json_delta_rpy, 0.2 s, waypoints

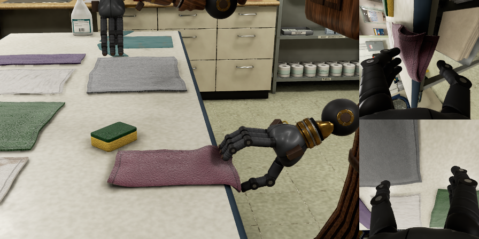R 699 -237 154, 0 0 -100, 0 100 0, 126, tips 0 -75 145, 23 74 147, 0 74 147, -23 74 147. L 421 296 1, 88 -3 -47, -47 1 -88, 78, tips 0 49 145, 23 -48 147, 0 -47 147, -23 -47 147. Camera 606 1095 433, -7 -93 -37, -100 8 -1

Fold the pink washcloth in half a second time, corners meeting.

{"right": {"position": {"x": -0.2, "y": 0.1, "z": 0.0}}, "left": {"position": {"x": 2.7, "y": 0.3, "z": -0.2}, "thumb": {"thumb_x": 0.0, "thumb_y": 0.0, "thumb_z": 0.1}, "index": {"index_x": 0.0, "index_y": 0.0, "index_z": 0.1}, "middle": {"middle_x": 0.0, "middle_y": -0.8, "middle_z": -0.3}, "ring": {"ring_x": 0.0, "ring_y": -0.2, "ring_z": -0.6}}}
